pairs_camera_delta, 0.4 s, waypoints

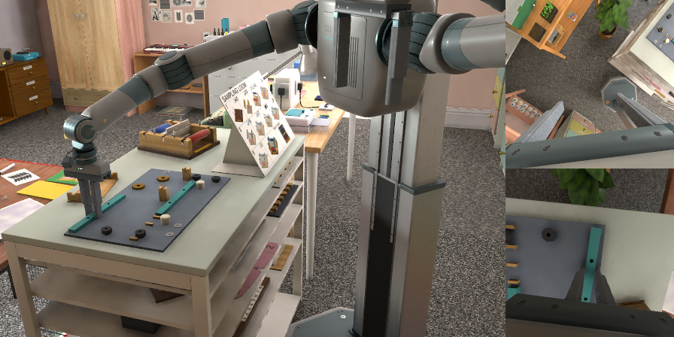R -464 132 1490, 2 92 38, -93 -12 35, 21. L 188 -134 850, 2 92 38, -45 -34 83, 128. Base. Camera 698, -2 -92 -38

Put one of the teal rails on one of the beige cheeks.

R: position x=+1 y=-29 z=-7 rotation rx=+0.0 ry=+0.4 rz=+0.3 grip=-21 | L: position x=+0 y=+0 z=+0 rotation rx=-0.2 ry=+0.2 rz=-0.4 | base forward=+0 left=+0 turn_left=+0.0
